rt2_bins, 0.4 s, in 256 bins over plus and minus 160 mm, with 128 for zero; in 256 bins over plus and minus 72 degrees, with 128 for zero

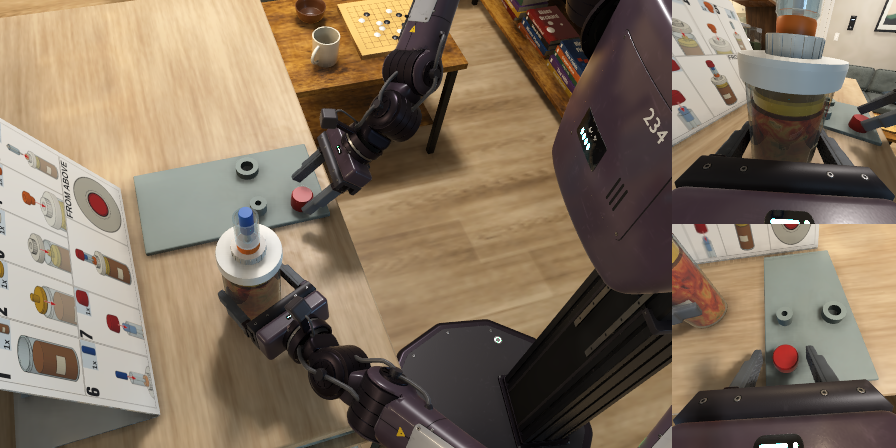R 440 -241 45, 67 11 -73, 17 -99 0, 62. L 538 -63 59, 54 -82 -21, -83 -55 0, 85. Base. Camera 513 390 884, -12 -55 -83, -99 12 6

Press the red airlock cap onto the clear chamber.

0 132 129 118 128 128 128 204 128 128 128 128 128 128 79 128 128 128
